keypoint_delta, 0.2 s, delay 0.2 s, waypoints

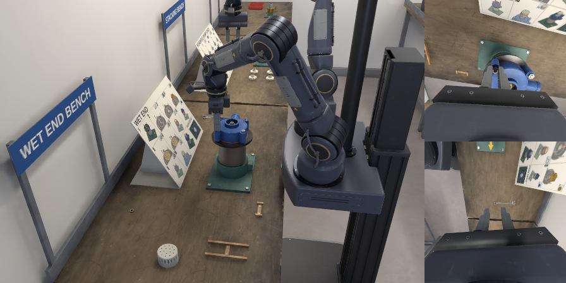R 68 486 1539, 0 100 0, -100 0 3, 25. L -3 663 1193, 0 100 0, 7 0 100, 12. Base. Camera 888, -2 52 85, 100 3 0

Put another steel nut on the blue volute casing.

R502500499497500502497499502 L500500500501500509500500491 B500500500
